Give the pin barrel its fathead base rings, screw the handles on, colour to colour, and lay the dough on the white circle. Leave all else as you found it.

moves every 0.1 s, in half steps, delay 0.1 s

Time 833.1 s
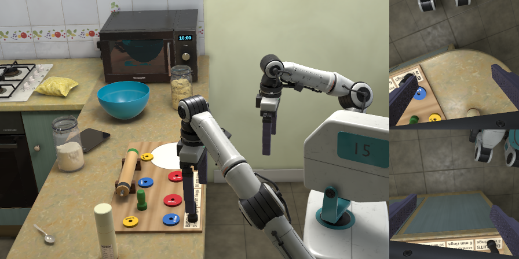C528 R554712621500600500475500403128e622675628 L495708543500600500475500403128e533676489

hold
R500496500 L500496500
R500488500e500488500 L500488500e500488500
R500476500e500476500 L500478500e500474497
R500466500e500464500 L500466500e500464497
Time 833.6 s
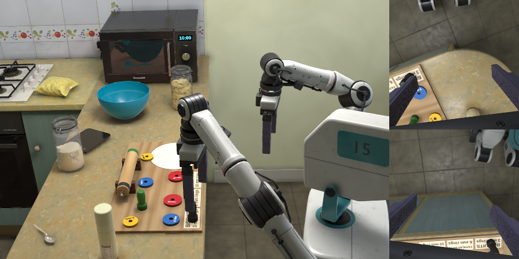C528 R554710621500600500475500403128e622674628 L495706543500600500475500403128e533675489

R500458500e499460498 L500456500e500462503
R500448500e498456497 L500448500e511456514
R500452500e499458498 L500452500e507456510
R500458500e500458500 L501456502e505456504
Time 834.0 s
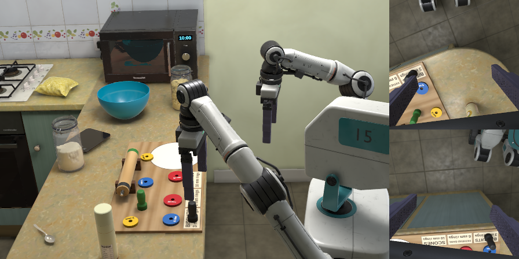C528 R554700621500600500475500403128e622665628 L495696543500600500475500403128e534667490

R500460500e500458500 L500460500e501458502
R500462500e500460500 L500462500e496460498
R500460500e500460500 L500460500e499460498
R500458500e500460500 L497458500e501458502
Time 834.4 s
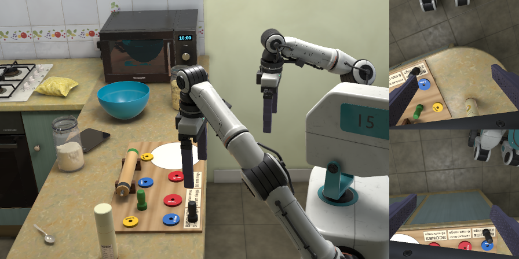C528 R554691621500600500475500403128e622656628 L495687543500600500475500403128e534657490

R500458500e500458500 L500458500e501458502
R500460500e500460500 L500460500e500458500
R500460500e500460500 L500460500e500460500
R500462500e500460500 L500460500e499460498
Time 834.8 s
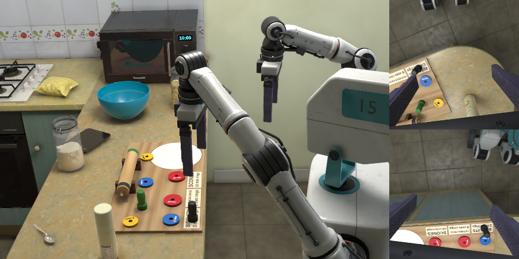C528 R554681621500600500475500403128e622647628 L495677543500600500475500403128e534648491

R500460500e500460500 L500460500e500460500
R500460500e500460500 L500460500e500460500
R500460500e500460500 L500460500e499460498
R500462500e500460500 L500462500e498460497
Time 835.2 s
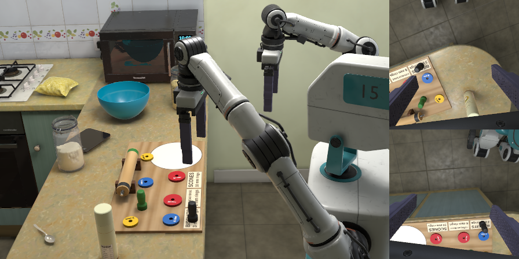C528 R554673621500600500475500403128e622638628 L495668543500600500475500403128e534639491

R500466500e501462502 L500466500e490464493
R500474500e504466505 L500474500e489462486
R500486500e502480503 L500486500e494476489
Le500492497
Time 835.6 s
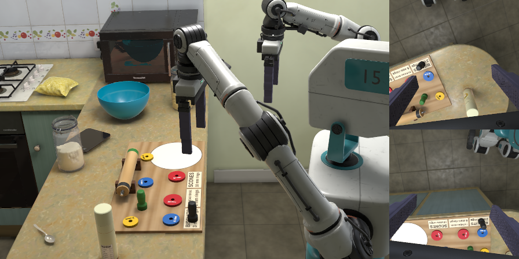C528 R554666621500600500475500403128e622630628 L495662543500600500475500403128e533631489

L500500500
hold
hold
hold
B501500497
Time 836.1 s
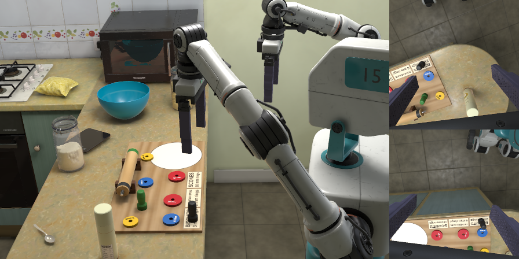C528 R554666621500600500475500403128e622629628 L495662543500600500475500403128e533630488

B503500491
B506500483
B508500477
L500500503 B511500471
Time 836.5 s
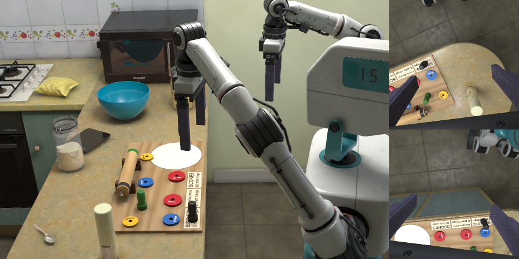C528 R556666623500600500471500404128e624629628 L494662547500600500472500404128e530630491

B513499464
B515499458
B516499453
R501500501 B518499448
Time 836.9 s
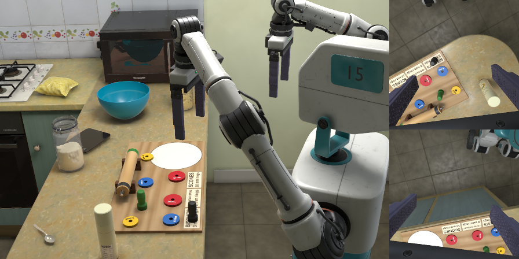C528 R562666629500600500461500408128e630629627 L492662562500600500461500408128e522630501

B520499442
B522499437
L500500503 B524499433
B525499430
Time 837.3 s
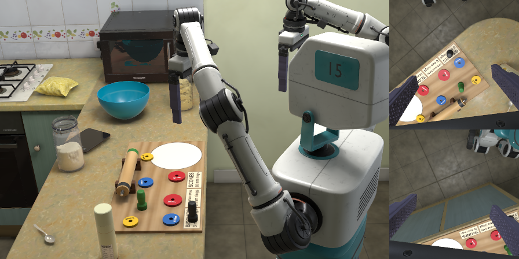C528 R574666638500600500445500417128e640629624 L493662584500600500445500417128e512630518

B526498426
B527498423
R502500501 B528498421
B528498419
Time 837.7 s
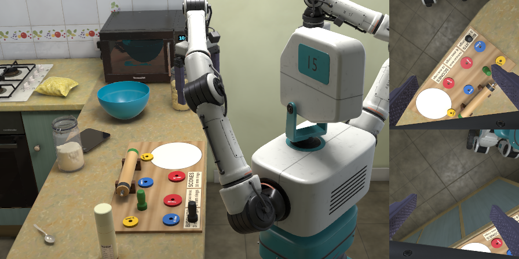C528 R590666646500600500427500432128e651629617 L499662612500600500427500432128e502630543

B529498418
R502500499 B529498417
B529497416
B529497416
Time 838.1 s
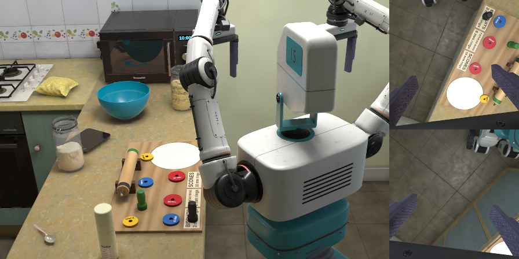C528 R610666650500600500412500452128e661629607 L513662640500600500412500452128e499630572

B529498418
B529498419
B528498421
B527498423
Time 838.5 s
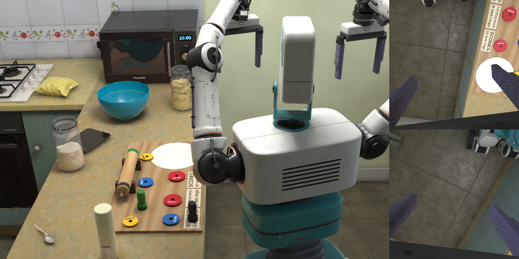C528 R630666649500600500403500476128e669630594 L534662664500600500403500476128e503630602

B526498426
B524498430
B523499434
B522499438
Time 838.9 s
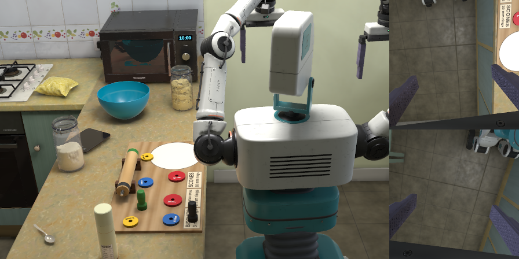C528 R647666644500600500400500498128e673630581 L557662680500600500400500498128e513630626

B520499442
R499500503 B518499447
B517499453
B515500459
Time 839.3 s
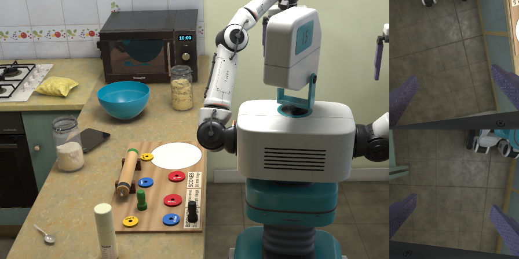C528 R659666637500600500401500515128e674629571 L577662688500600500401500515128e525630644

L498500501 B512500465
B510500471
B508500478
B506500484
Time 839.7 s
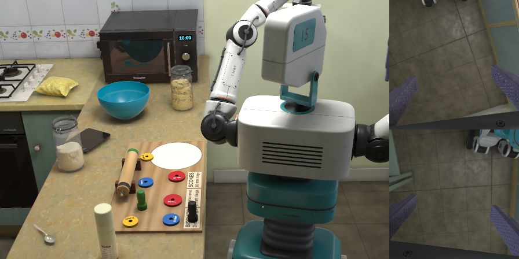C528 R666666632500600500403500525128e673629565 L589662692500600500403500525128e533630654

R498500501 L498500501 B503500490
L497500500 B502500498
B505500508
B512500518
